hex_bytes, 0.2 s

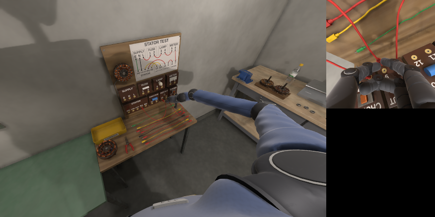R 60 809 894, -38 70 60, -92 -36 -16, 0, tips 0 -11 173, 15 9 173, -15 -25 119. Base. Head -20 45. Camera 931, 0 72 70, 100 0 0

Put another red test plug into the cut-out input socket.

73A82483B83582882EFFF800800800800800800800800800800800800800800
